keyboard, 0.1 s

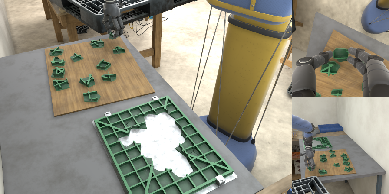R -190 686 1376, 0 100 0, 72 0 -70, 43, tips 0 -33 176, 15 32 178, -15 32 178. Base. Camera 754, 0 65 76, 100 0 0

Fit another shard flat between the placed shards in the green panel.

> d1 r6 s5 x15
